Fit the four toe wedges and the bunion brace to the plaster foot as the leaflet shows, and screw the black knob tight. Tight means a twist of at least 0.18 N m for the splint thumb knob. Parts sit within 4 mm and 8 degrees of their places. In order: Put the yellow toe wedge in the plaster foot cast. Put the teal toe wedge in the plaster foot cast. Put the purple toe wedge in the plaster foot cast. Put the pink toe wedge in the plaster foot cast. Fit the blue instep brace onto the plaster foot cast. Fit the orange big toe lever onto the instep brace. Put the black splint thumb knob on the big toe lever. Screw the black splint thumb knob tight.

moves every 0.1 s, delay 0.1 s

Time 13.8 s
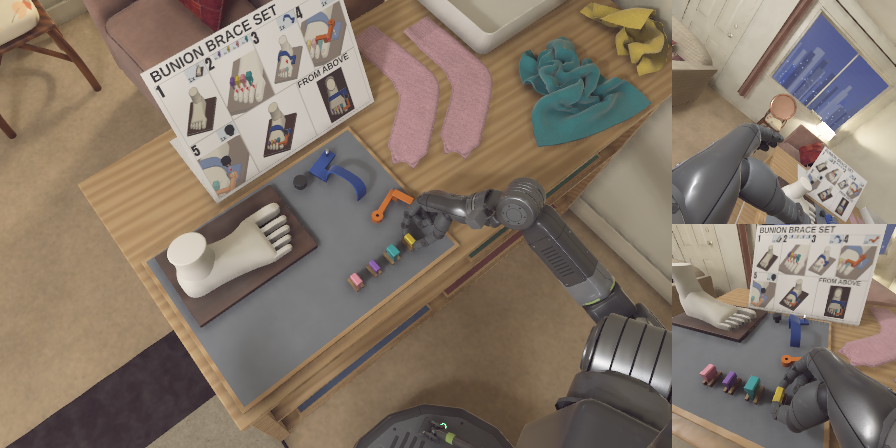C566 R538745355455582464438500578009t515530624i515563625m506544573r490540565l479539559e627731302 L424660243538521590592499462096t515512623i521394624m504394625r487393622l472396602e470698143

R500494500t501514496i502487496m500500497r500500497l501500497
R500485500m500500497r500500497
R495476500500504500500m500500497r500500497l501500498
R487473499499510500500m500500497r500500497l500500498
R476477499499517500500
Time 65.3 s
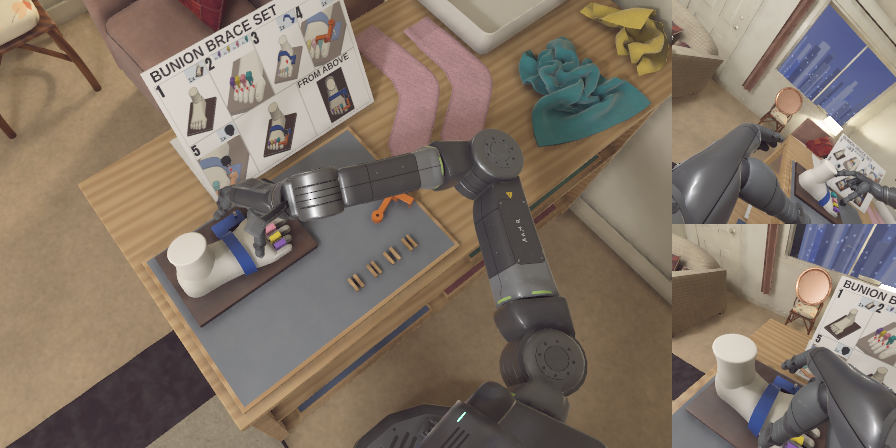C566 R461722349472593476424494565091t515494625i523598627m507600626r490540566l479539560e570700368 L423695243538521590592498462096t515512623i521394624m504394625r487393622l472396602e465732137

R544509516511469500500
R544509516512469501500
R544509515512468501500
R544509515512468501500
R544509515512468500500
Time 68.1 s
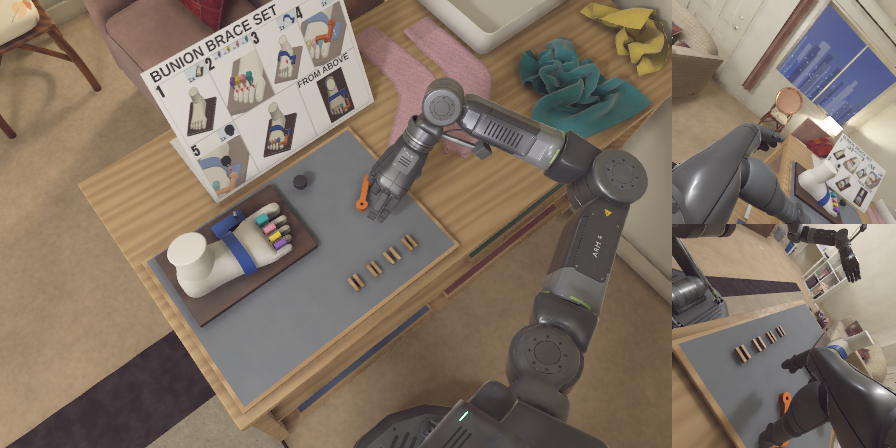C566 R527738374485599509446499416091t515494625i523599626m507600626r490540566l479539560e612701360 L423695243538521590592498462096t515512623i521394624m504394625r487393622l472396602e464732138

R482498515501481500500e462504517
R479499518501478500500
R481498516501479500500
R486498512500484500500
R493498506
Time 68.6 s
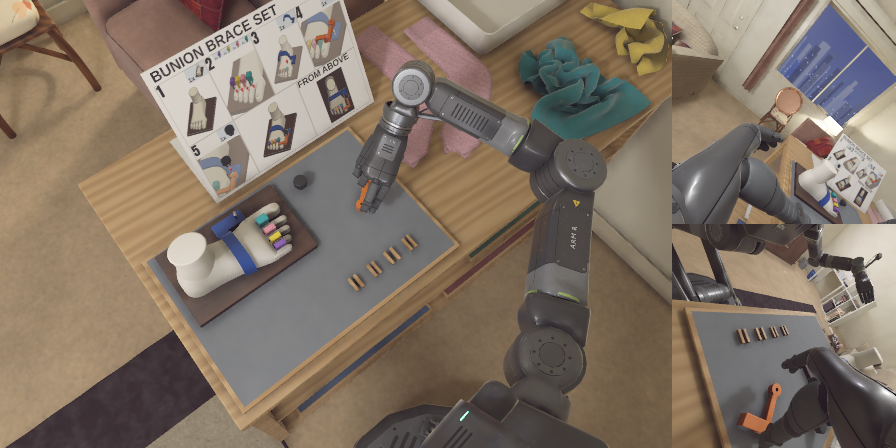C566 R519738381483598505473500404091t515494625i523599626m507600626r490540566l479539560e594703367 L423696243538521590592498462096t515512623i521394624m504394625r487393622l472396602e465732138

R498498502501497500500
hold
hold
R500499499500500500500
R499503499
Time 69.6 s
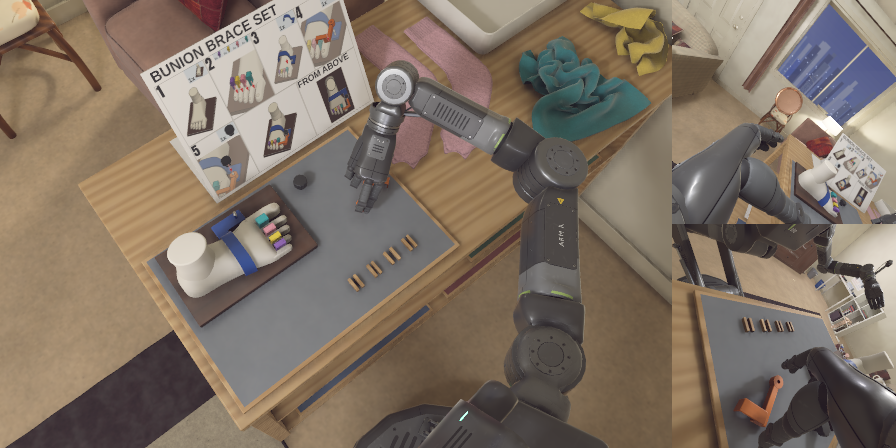C566 R516744382483598504477500403090t515494625i523598627m507600626r490540566l479539560e592705367 L423695243538521590592498462096t515512623i521394624m504394625r487393622l472396602e465732137

R499512500t500503500i500502499m500496500
R499506500
Rm500496500
R500500499t500503499i501504498m500496499
Ri501504498m500496500
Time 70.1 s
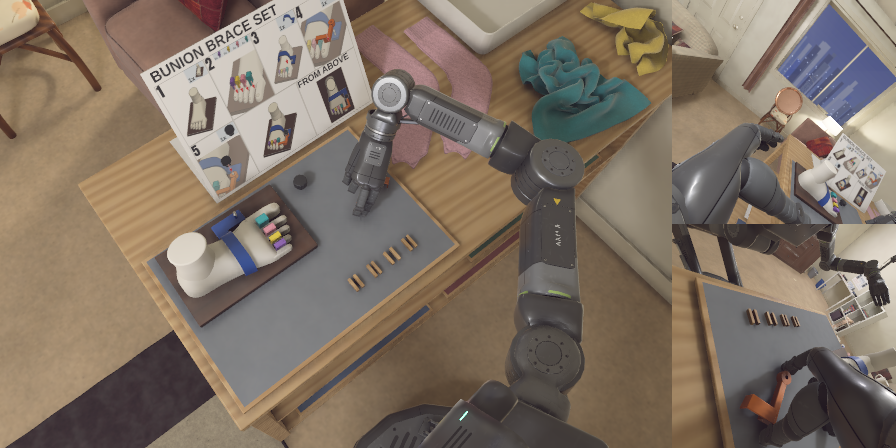C566 R516748382483598504477500403084t515497625i523595627m507596626r490540566l479539560e591706367 L423695243538521590592498462096t515512623i521394624m504394625r487393622l472396602e465732137

R500500499t500503500i501505498m500495500
Rt499505500i500509498m500495500
Rt499506500m500495500
R501499500t500502500m500499500
Rt500507501i501500500m500496500r500500499l500500499
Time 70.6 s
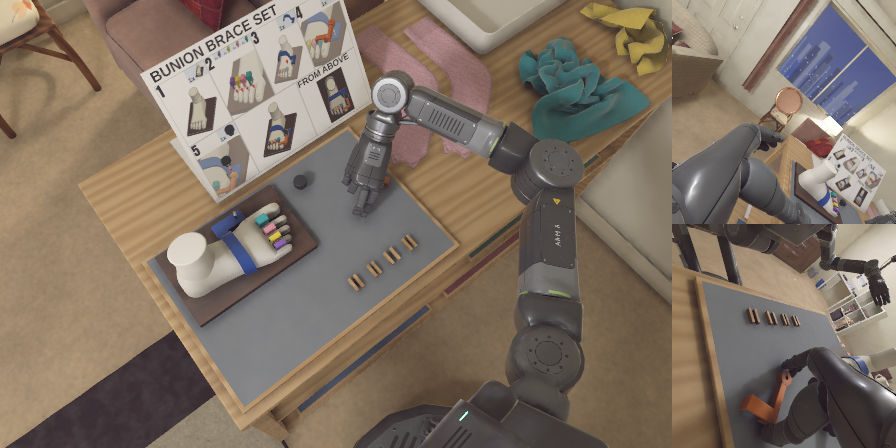C566 R515749382483598504477500403080t515502624i523601626m506591625r490540566l479539560e591706367 L423695243538521590592498462096t515512623i521394624m504394625r487393622l472396602e465732137

Rt501515501i500494502m500491500r500500497l500500497
Rt501522500i500491502m500488499l501500497
Rr500500497
Ri500495501m500486498r500500497l501501497
Rt500519499m500484498
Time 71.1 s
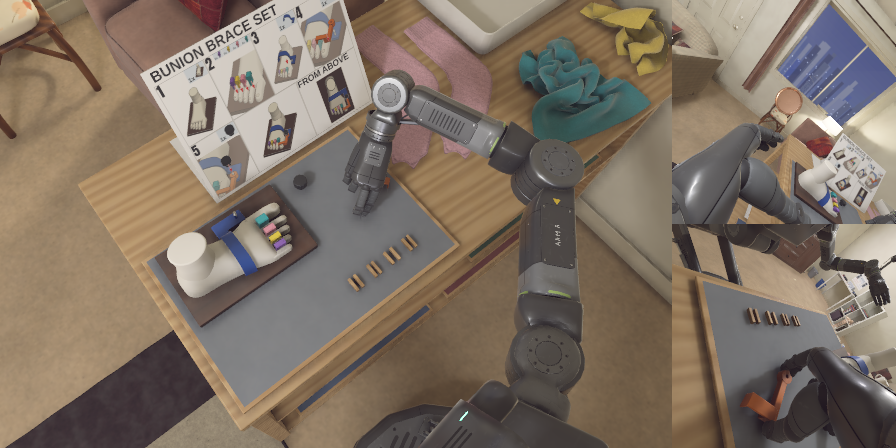C566 R515749383483598504477500403073t516505625i524594627m506592625r491540562l479539556e591706367 L423695243538521590592498462096t515512623i521394624m504394625r487393622l472396602e465732137

Rr500500497
Rr500500497l500500498
hold
Rr499501497l500500498
R500494499
R500486499
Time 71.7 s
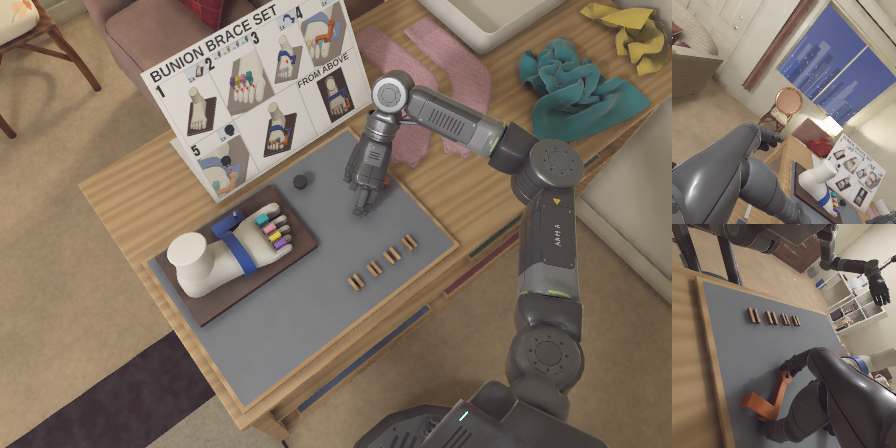C566 R515749383483598504477500403073t516505625i524594628m506592625r490540558l479540552e591706367 L423695243538521590592498462096t515512623i521394624m504394625r487393622l472396602e465732137

R495476498500502500500r500501499l500501499
R485470497500506500500
R470470494500511500500
R455477492500516500500r500502499l500501499e473494504
R445484490500519500500e468494503
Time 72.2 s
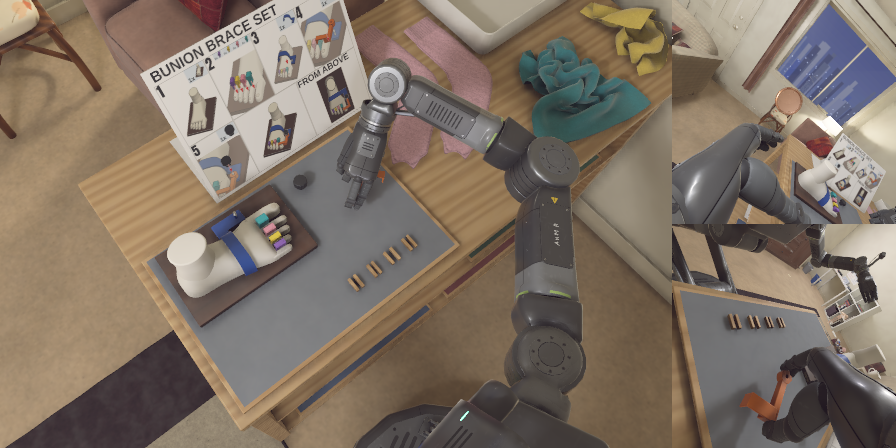C566 R508738381484598506468500405073t516505625i524594628m506592625r490541557l478541551e584704368 L423695243538521590592498462096t515512623i521394624m504394625r487393622l472396602e465732137

R442487490500520500500
R441487489500521501500
R442487489500521501500
R442487490501521501500
R441487490501521500500e459490495
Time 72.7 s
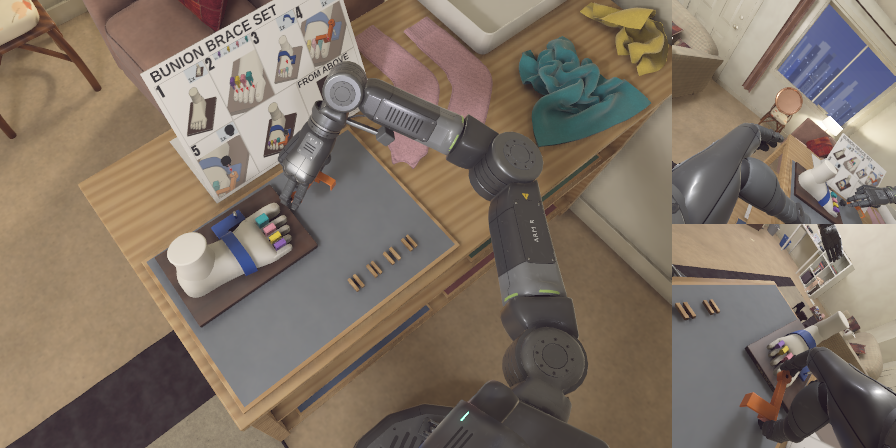C566 R480732377487599510438500421073t516505625i524594628m506592625r490543556l478542551e567702368 L423696243538521590592498462096t515512623i521394624m504394625r487393622l472396602e465732137

R444489490501520500500e460489493
R448491491501519501500e462490492
R461498494501514501500
R479509497
R493512499
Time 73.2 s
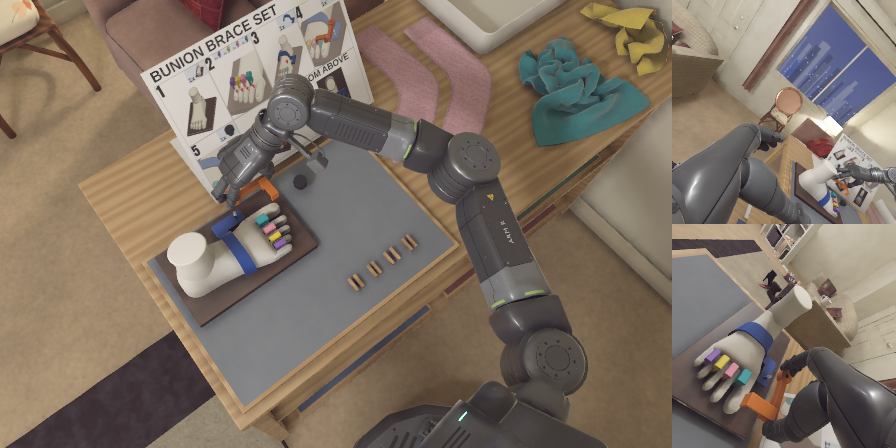C566 R456729373491599514419501442073t516505625i524594628m506592625r490543556l478542551e551698365 L423696243538521590592498462096t515512623i521394624m504394625r487393622l472396602e465732137

R500509500500501501500
hold
hold
hold
R504503496500499500500
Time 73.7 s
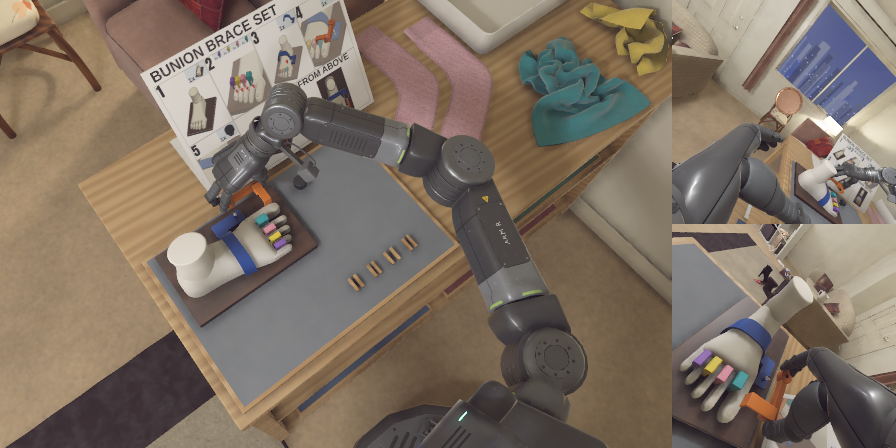C566 R455732373490599514418500443073t516505625i524594628m506592625r490543556l478542551e552700365 L423695243538521590592498462096t515512623i521394624m504394625r487393622l472396602e465732137

R506508493
R506510494
R504509496
hold
R501502499
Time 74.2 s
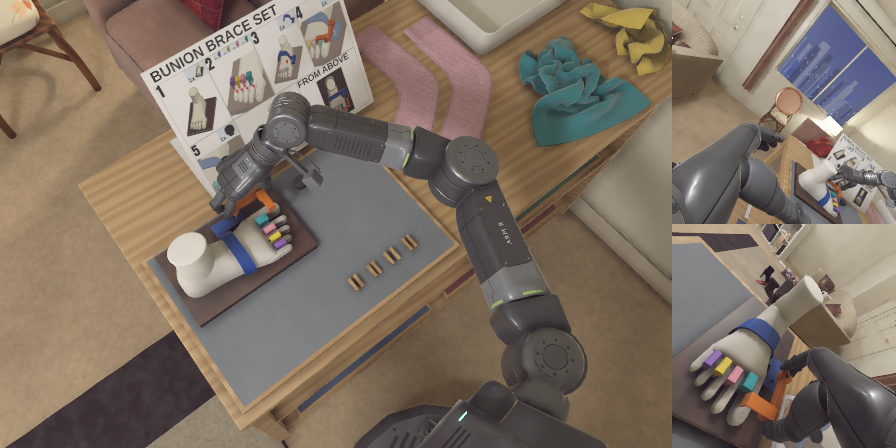C566 R457736371490599514418500442073t516505625i524594628m506592625r490543556l478542551e554702366 L423695243538521590592498462096t515512623i521394624m504394625r487393622l472396602e465732137

R501501500
R501503500
R501505500
R501505500
hold
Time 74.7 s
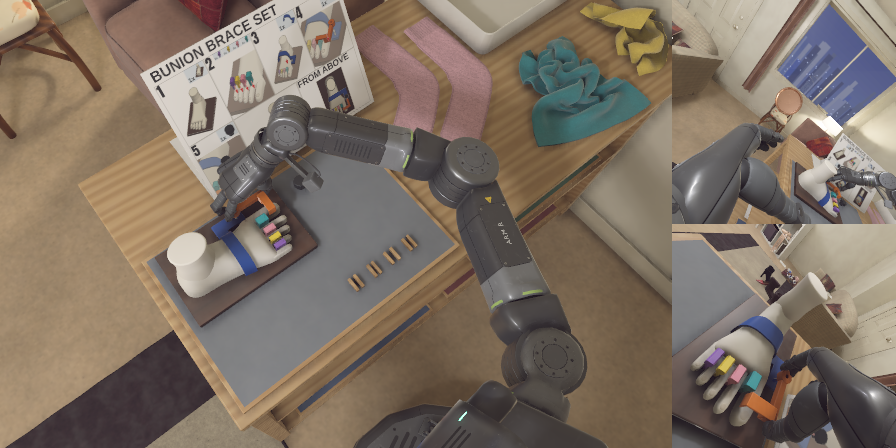C566 R457738371490599514418500442073t516505625i524594628m506592625r490543556l478542551e555703366 L423695243538521590592498462096t515512623i521394624m504394625r487393622l472396602e465732137

hold
hold
R501503499
R501507499
R501510500
R501509500t499514499i499497500m500488499
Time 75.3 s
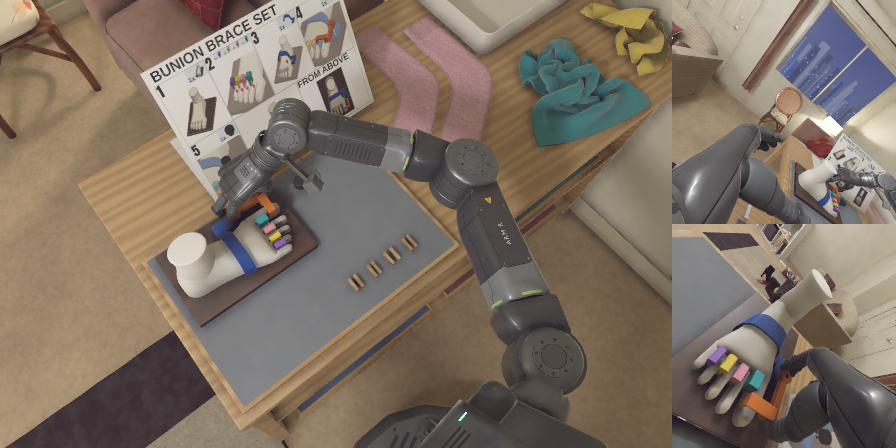C566 R457741371490599514418500442073t516505625i524594628m506592625r490543556l478542551e555704366 L423695243538521590592498462096t515512623i521394624m504394625r487393622l472396602e465732137

R501506500t500505500i500499500m500496500
Rt500499500i500501500m500501500
R501500500i500502500
Rt500499501i500502500m500502500
Rt500498500m500502500
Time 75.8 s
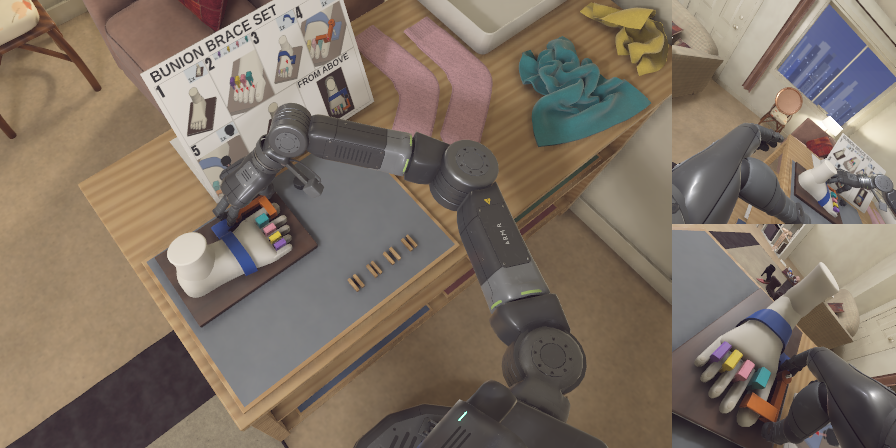C566 R457743371490599514418500442077t516503625i524596627m506594625r490543556l478542551e555705366 L423695243538521590592498462096t515512623i521394624m504394625r487393622l472396602e465732137

Rt500497500m500503500
Rt500498500
R501494499
R501487499
R506480503t499503499i500503498m500494500r500497510l501497509
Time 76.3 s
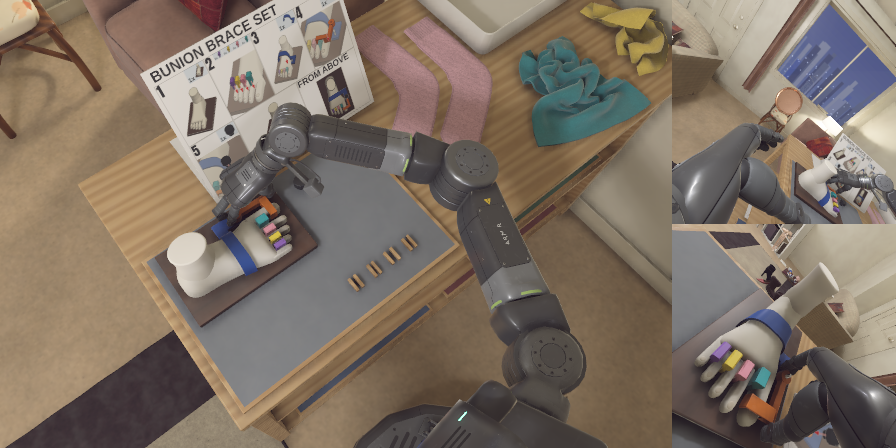C566 R457741371490599514418500442081t516500625i524595627m506597625r490543556l478542551e555704366 L423696243538521590592498462096t515512623i521394624m504394625r487393622l472396602e465732137

R516478510498501498500t499509499i500498498m500489500e506489502
R529483519495502497500i500497498m500488500e514491504
R539493525493504496500t500511500m500488500e521496505
R544501528492504496500t500511500i500494499m500488500
R543504527493504495500t500510500i500489500m500495500
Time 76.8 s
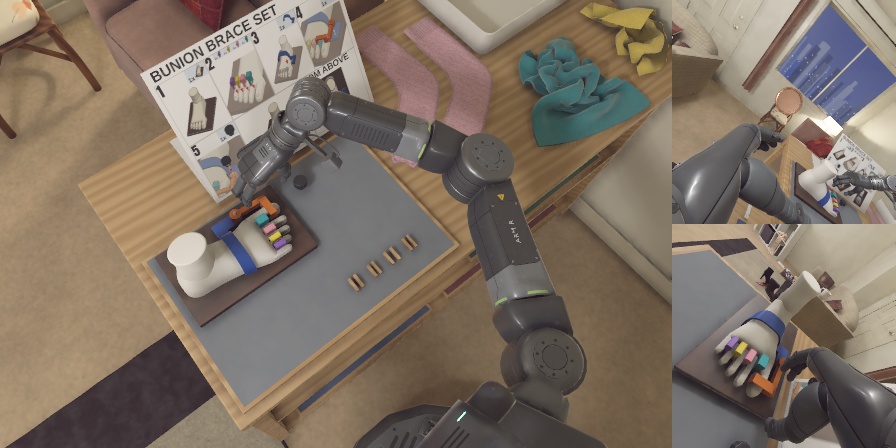C566 R471736379495600507416500446058t515513624i524591625m506580625r490540566l479539559e563702368 L423695243538521590592498462096t515512623i521394624m504394625r487393622l472396602e465732137

R536503522494503496500t500502500i500488500m500495500
R525501515496502497500t500502500i500489500m500497500
R516501509497502498500t501500500i500501500m500498500
Rt501509499i500499500m500495499r500500499l500501499
R502499501t500502500i500496500m500499500r500500501l500501500
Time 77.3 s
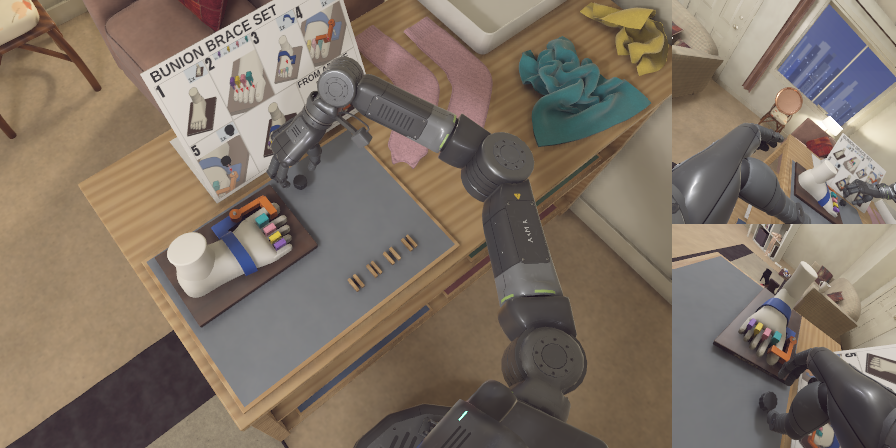C566 R482737386500600500414500449044t515519624i524581626m506575625r490540566l479539559e569703368 L423695243538521590592498462096t515512623i521394624m504394625r487393622l472396602e465732137

Rt500505499i500493499m500496499r500500499l500500499
Rt499497501i500498500m500501501r500500501l500500501
R501500499t500499500i500499500m500499500
R501507499i500499500m500501500
R501514500501500500500
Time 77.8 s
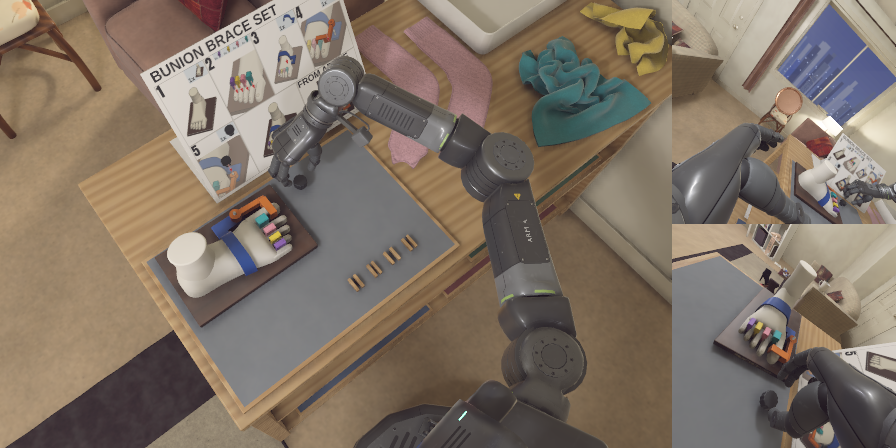C566 R482738387500600500414500449039t515520624i524575625m506573625r490540566l479539560e569703368 L423695243538521590592498462096t515512623i521394624m504394625r487393622l472396602e465732137

R500518500i500498500m500501500
R501517500t500502500i500498500m500498500
R501511499t500504500i500496500m500496500
R501505499i500495500
Rt500504500m500496500
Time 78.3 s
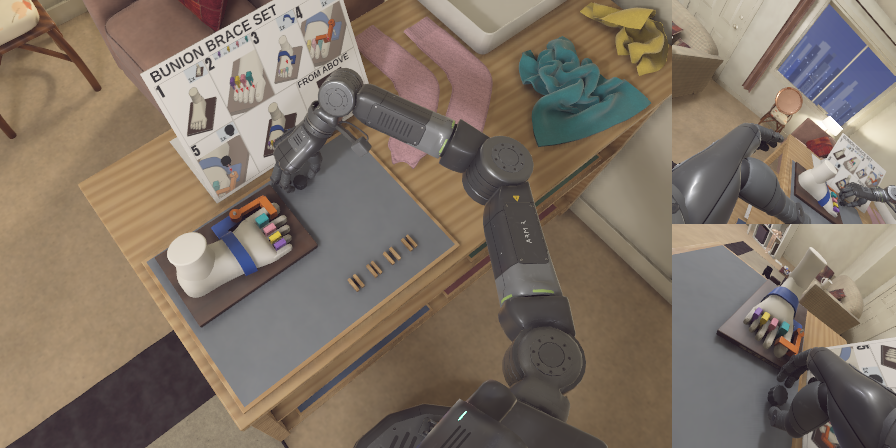C566 R482745387500600500414500449032t515524624i524570625m506570625r490540566l479539560e570706368 L423695243538521590592498462096t515512623i521394624m504394625r487393622l472396602e465732137

R500500500t500503500i500496500m500496500
R500500500t500503500i500495500m500496500
Rt500503500m500496500
R501500499t500503500i500495500m500496500
Rt500499500i500501500m500496500
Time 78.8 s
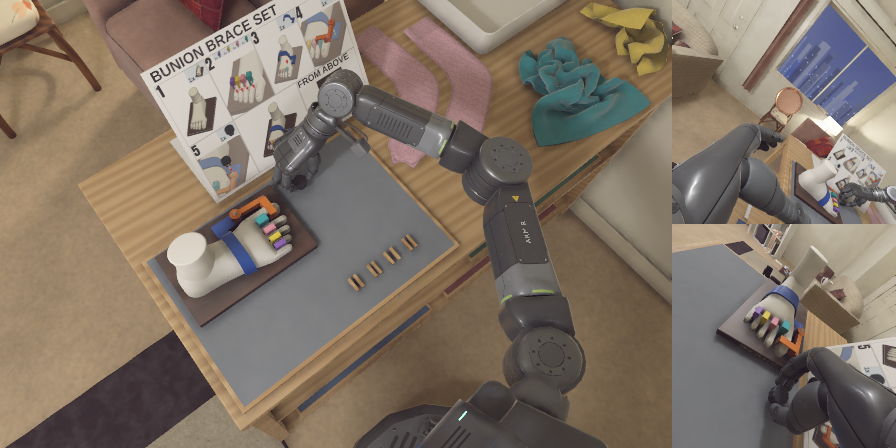C566 R482746387500600501414500449023t515527624i524565626m506565625r490540566l479539560e570706368 L423695243538521590592498462096t515512623i521394624m504394625r487393622l472396602e465732137

Rt500503499i500498499m500499499
Rt501512497i499495498m500496498r500500498l500500498
Rt501520495i499491498m500493497r500500497l501500497
Rt501515496i499493498m500494498
R501497499i499492498r500500497l501501497
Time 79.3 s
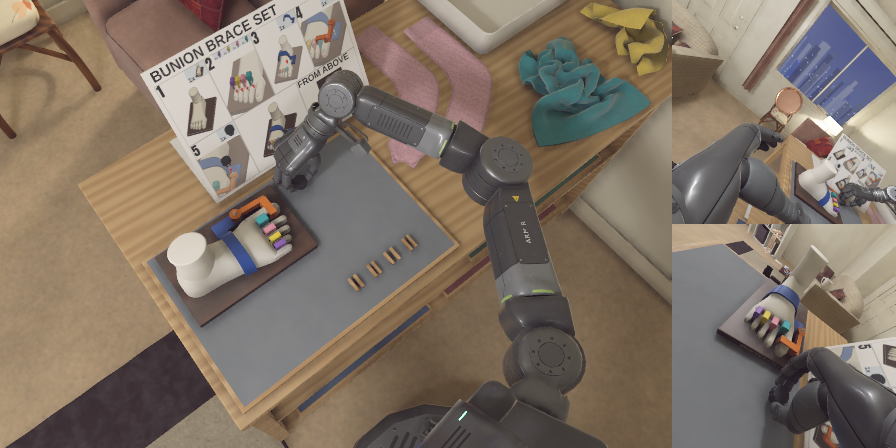C566 R482746387500600501414500449020t515529624i524564625m506564625r490540564l479539557e570706368 L423695243538521590592498462096t515512623i521394624m504394625r487393622l472396602e465732137

R501490499m499493497r500500497
R499480499t501514496l500500498e496490500
R492470494r500500497l500500498
R482466487t501515496l500500498
R468469478i499491498m500493498r500501497l500501498
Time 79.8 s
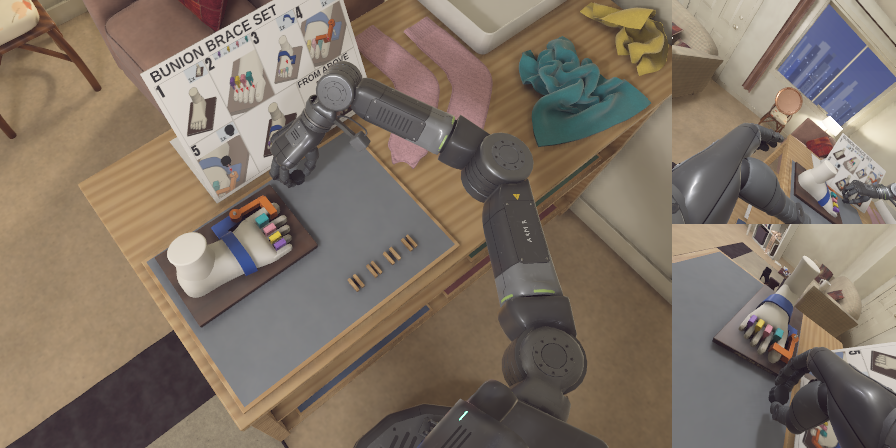C566 R479736385500600501414500449020t515529624i524564625m506564624r490540560l479540554e567702368 L423695243538521590592498462096t515512623i521394624m504394625r487393622l472396602e465732137

R458475473t501516495l500501498
R453479469i498491497m500492497r500501498l500501498
R453480468t501517495e457487489
R455482470r499501499l500501499e460487486
R461488474r499501499e463490486
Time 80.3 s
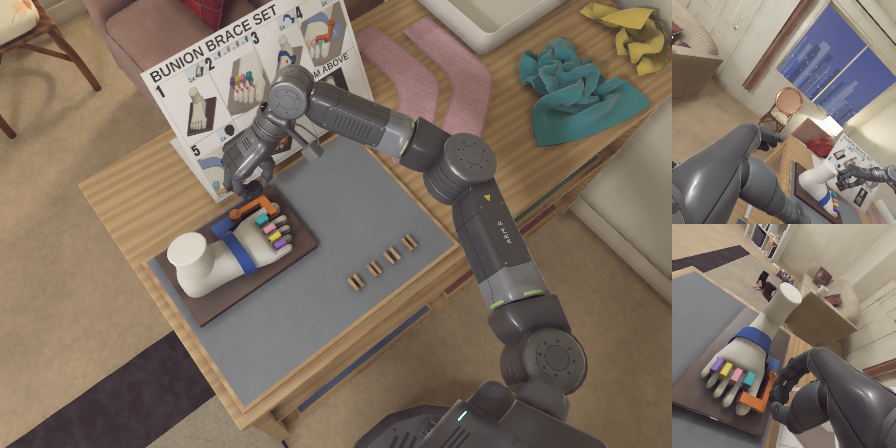C566 R457726371500600500414500449020t515529624i523564625m506564625r490541557l478542551e548696364 L423696243538521590592498462096t515512623i521394624m504394625r487393622l472396602e465732137

R475500483t501518495i499490497
R489510491t501518494m500492497r500501499
R499510498t502519494m500491497r500502499
hold
hold
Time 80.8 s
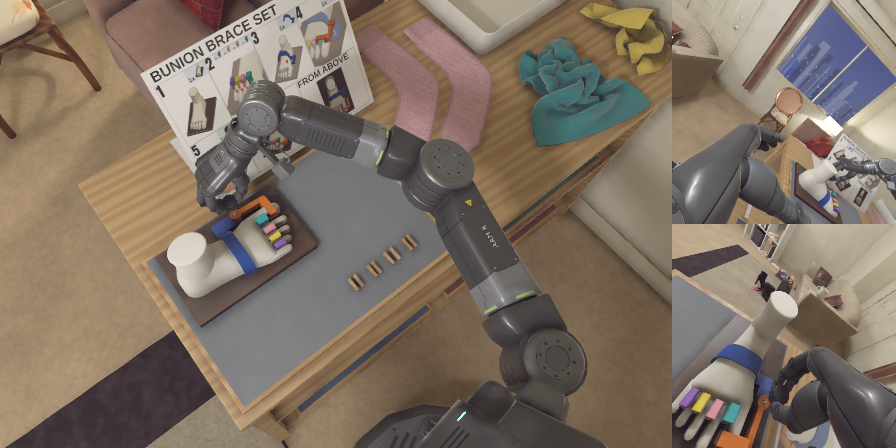C566 R451728366500600501414500449020t515529624i524564625m506564625r490543556l478542551e543697362 L423695243538521590592498462096t515512623i521394624m504394625r487393622l472396602e465732137

hold
R501500500
hold
hold
R502500501
hold
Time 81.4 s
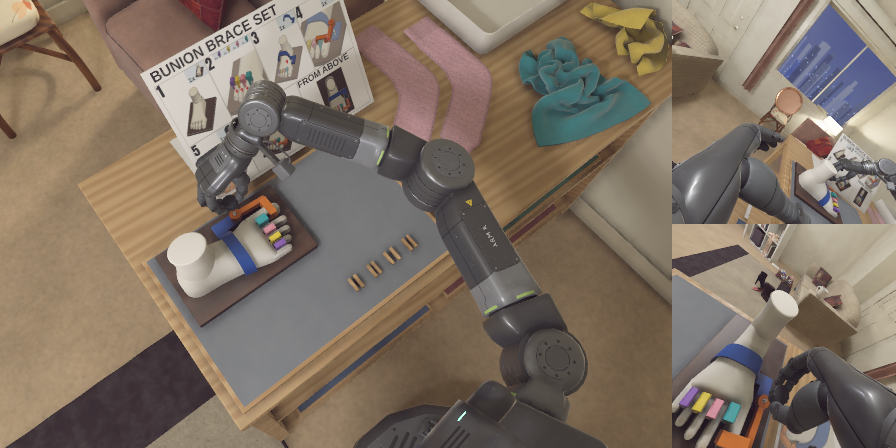C566 R451729366500600501414500449020t516529624i524564625m506564625r490543556l478542551e543697362 L423695243538521590592498462096t515512623i521394624m504394625r487393622l472396602e465732137

hold
hold
R500503500
R500507499
R500511499499500500500
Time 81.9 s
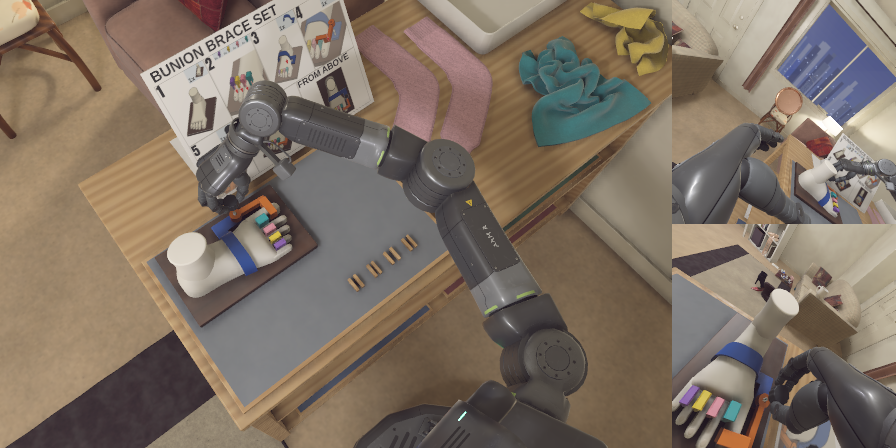C566 R451730367500600501414500449020t516529624i524564625m506564625r490543556l478542551e543698362 L423695243538521590592498462096t515512623i521394624m504394625r487393622l472396602e465732137

R500510500
hold
R501502500
R501501499
R501504499
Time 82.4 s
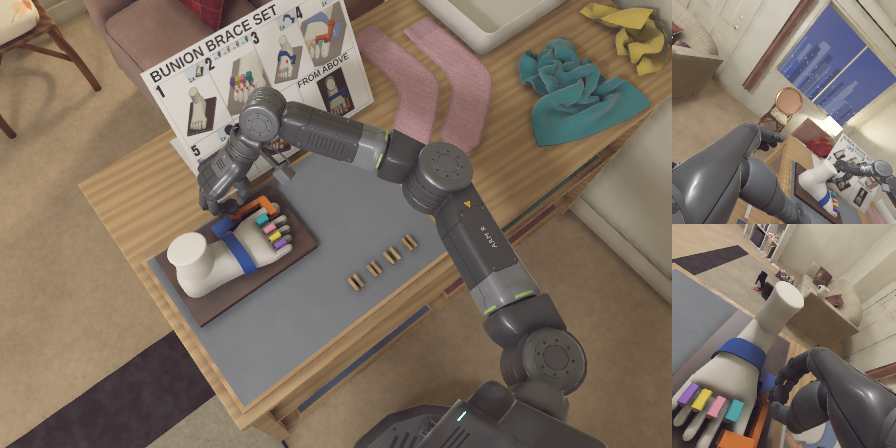C566 R450734367500600500414500449020t516529624i524564625m506564625r490543556l478542551e543700362 L423695243538521590592498462096t515512623i521394624m504394625r487393622l472396602e465732137

R501505500
R501505500
R501503500
hold
hold
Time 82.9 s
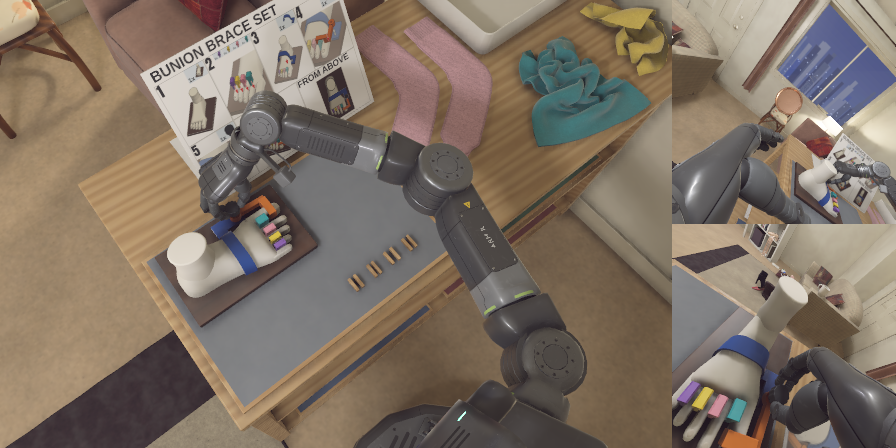C566 R450736367500600500414500449020t516529624i524564625m506563625r490543556l478542551e543701362 L423695243538521590592498462096t515512623i521394624m504394625r487393622l472396602e465732137

R502500500500509500500
R502501500501520500500
R502501500501534500500e524493509
R502501500500543500500
R502501500500547500500
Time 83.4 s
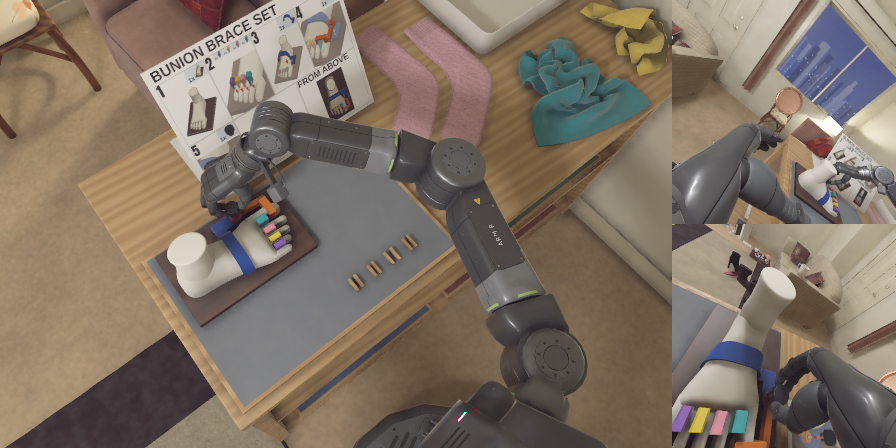C566 R450736367500600500401500484020t515529624i524564625m506564625r490543556l478542551e551699365 L423696243538521590592498462096t515512623i521394624m504394625r487393622l472396602e464732137

R502501500500549500500
R501501500500550500500e496495498
R501501500500554500500
R501501500500557500500
R501501500500559500500
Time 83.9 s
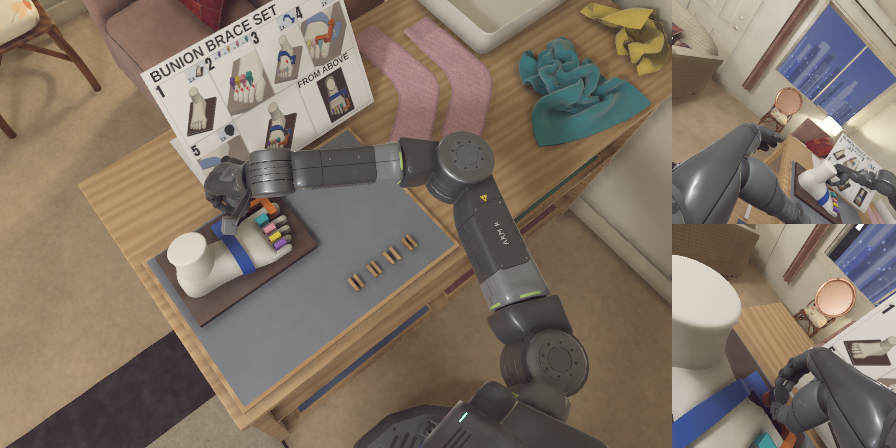C566 R451736367500600499423500564020t515529624i524564625m506564625r490543556l478542551e548695364 L423695243538521590592498462096t515512623i521394624m504394625r487393622l472396602e465732137

R501501500501559499500e458492481
R501501500501559499500e453488475
R501501500501560499500
R501500500500560499500
R502501500500556499500e452501463
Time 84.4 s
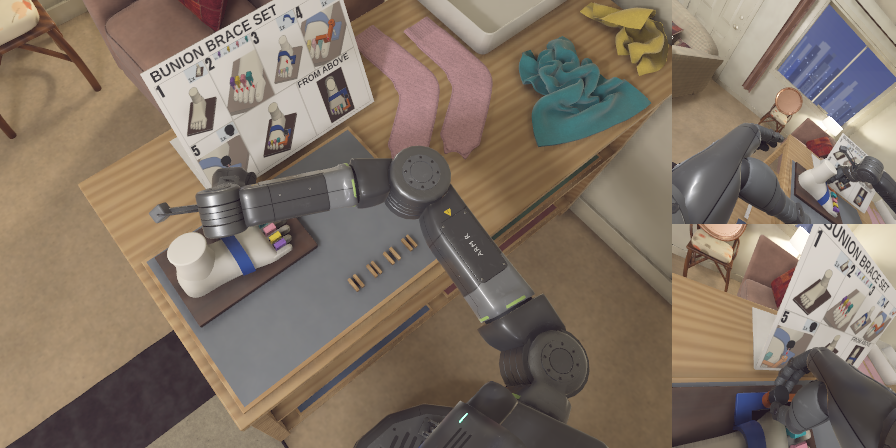C566 R450736367499600500510500600020t515529624i524563625m506563625r490543556l478542551e528692352 L423696243538521590592498462096t515512623i521394624m504394625r487393622l472396602e465732137

R502501500500545499500
R502500499500531499500t501512497i499493498m500494498e472496473
Rt500503499i500498499m500498499
R502499500500504500500t500499500i500501500m500501500
R502500500500497500500t500499500i500502500m500501500
